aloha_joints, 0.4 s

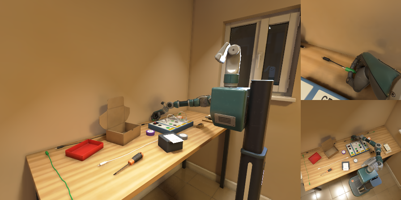R joints 71 36 -83 63 90 -33 30, 726 -101 21, -1 54 -84, 100 2 0, 0, tips 18 36 106, 18 58 108, 6 43 66, -9 40 59, -21 40 53. Torso joints 669. Base. Camera -202 919 453, 68 -71 -16, -72 -70 2
[1.247, 0.621, -1.447, 1.102, 1.578, -0.576, 0.529, 0.00, 0.018, 0.036, 0.106, 0.018, 0.058, 0.108, 0.006, 0.043, 0.066, -0.009, 0.040, 0.059, -0.021, 0.040, 0.053, 0.669, 0.000, 0.000, 0.000]

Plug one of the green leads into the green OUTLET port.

[1.250, 0.621, -1.444, 1.102, 1.582, -0.582, 0.527, 0.00, 0.019, 0.043, 0.102, 0.020, 0.049, 0.103, 0.006, 0.044, 0.063, -0.010, 0.043, 0.056, -0.021, 0.041, 0.051, 0.669, 0.000, 0.000, 0.000]
